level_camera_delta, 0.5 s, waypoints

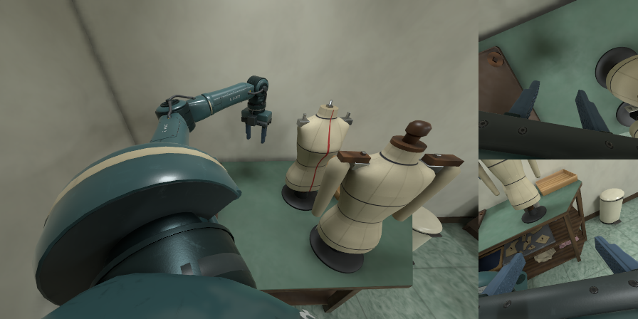R 407 398 -220, 15 42 90, 97 9 -21, 110. L 70 343 615, 4 100 3, 85 -2 -53, 58. Base. Head 61 37. Camera 1310, 0 60 80, 100 0 0

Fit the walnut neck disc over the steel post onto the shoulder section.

R500500500 L362630551511528491500 B500500500
